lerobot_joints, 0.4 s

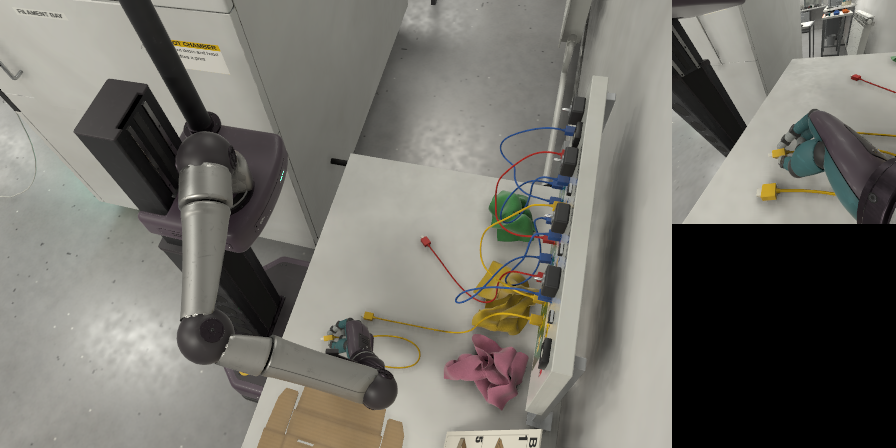R joints 69 99 57 73 -47 95 -78, 320 -174 37, -71 1 -70, 1 100 0, 0, tips 7 37 124, 17 56 126, 7 45 63, -10 43 56, -22 42 51. Torso joints 806. Base. Camera 635 -531 1276, -27 45 -85, 94 30 -14
{"j1.pos": 68.8, "j2.pos": 98.9, "j3.pos": 57.4, "j4.pos": 73.0, "j5.pos": -47.3, "j6.pos": 95.4, "j7.pos": -78.4, "grip.pos": 0, "thumb_x.pos": 6.7, "thumb_y.pos": 37.3, "thumb_z.pos": 123.7, "index_x.pos": 17.4, "index_y.pos": 56.4, "index_z.pos": 125.6, "middle_x.pos": 6.7, "middle_y.pos": 44.7, "middle_z.pos": 62.8, "ring_x.pos": -9.9, "ring_y.pos": 42.7, "ring_z.pos": 55.5, "little_x.pos": -21.9, "little_y.pos": 42.1, "little_z.pos": 50.6, "t1.pos": 806.0, "forward.pos": 0.0, "left.pos": 0.0, "turn_left.pos": 0.0}

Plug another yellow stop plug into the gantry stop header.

{"j1.pos": 68.3, "j2.pos": 100.8, "j3.pos": 57.1, "j4.pos": 71.2, "j5.pos": -48.7, "j6.pos": 94.8, "j7.pos": -79.3, "grip.pos": 0, "thumb_x.pos": 11.3, "thumb_y.pos": 49.2, "thumb_z.pos": 120.7, "index_x.pos": 18.5, "index_y.pos": 44.5, "index_z.pos": 121.1, "middle_x.pos": 6.7, "middle_y.pos": 44.7, "middle_z.pos": 62.8, "ring_x.pos": -10.1, "ring_y.pos": 42.6, "ring_z.pos": 55.6, "little_x.pos": -21.5, "little_y.pos": 42.1, "little_z.pos": 50.6, "t1.pos": 806.7, "forward.pos": 0.0, "left.pos": 0.0, "turn_left.pos": 0.0}
